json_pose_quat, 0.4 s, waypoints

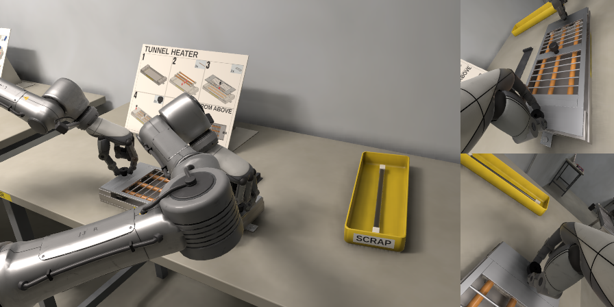R 618 -420 53, 0 1 -100, 4 -100 -1, 6, tips 16 37 133, 18 70 134, 7 48 68, -11 46 60. L 635 -66 52, -1 1 -100, -57 82 1, 4, tips 17 -39 133, 16 -71 134, 7 -48 68, -11 -47 60. Base. Camera -97 -836 605, 76 46 -46, 48 -87 -6
{"right": {"position": [0.618, -0.420, 0.053], "rotation": [0.004, -1.000, -0.018, 0.001], "gripper": 0.006, "thumb": [0.016, 0.037, 0.133], "index": [0.018, 0.070, 0.134], "middle": [0.007, 0.048, 0.068], "ring": [-0.011, 0.046, 0.060]}, "left": {"position": [0.635, -0.066, 0.052], "rotation": [0.002, 0.300, -0.954, -0.004], "gripper": 0.004, "thumb": [0.017, -0.039, 0.133], "index": [0.016, -0.071, 0.134], "middle": [0.007, -0.048, 0.068], "ring": [-0.011, -0.047, 0.060]}, "base": [0.000, 0.000, 0.000]}

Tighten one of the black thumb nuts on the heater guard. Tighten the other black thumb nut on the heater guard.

{"right": {"position": [0.619, -0.422, 0.053], "rotation": [0.004, -1.000, 0.007, 0.001], "gripper": 0.000, "thumb": [0.022, 0.084, 0.104], "index": [0.028, 0.017, 0.100], "ring": [-0.011, 0.047, 0.060]}, "left": {"position": [0.638, -0.066, 0.052], "rotation": [0.001, 0.241, -0.970, -0.004], "gripper": 0.000, "thumb": [0.024, -0.087, 0.101], "index": [0.028, -0.019, 0.102]}}
